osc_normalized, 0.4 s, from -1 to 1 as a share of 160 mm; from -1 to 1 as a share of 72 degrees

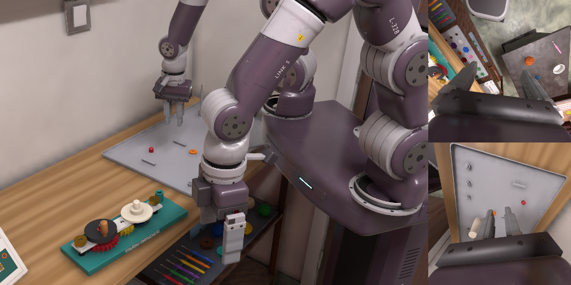R 279 -430 150, -2 -3 -100, 85 -53 0, 25. L 378 168 233, 0 0 -100, 0 100 0, 94. Base. Camera 623 717 743, -33 -81 -48, -93 36 5

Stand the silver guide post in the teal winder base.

[-0.359, -0.553, 0.043, -0.014, 0.006, 0.047, 0.48, 0.000, -0.002, 0.000, 0.000, 0.000, 0.000, -1.00, 0.000, 0.000, 0.000]
